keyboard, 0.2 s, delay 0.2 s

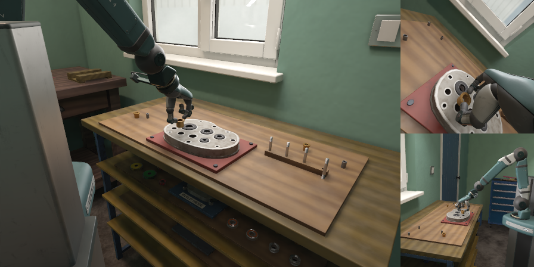R -59 299 749, 0 100 0, 66 0 75, 14, tips 17 26 107, 17 65 108, 6 45 63. Base. Camera 385, 0 41 91, 100 -1 0

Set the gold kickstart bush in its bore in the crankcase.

> d10 f3 s8 e2 x14
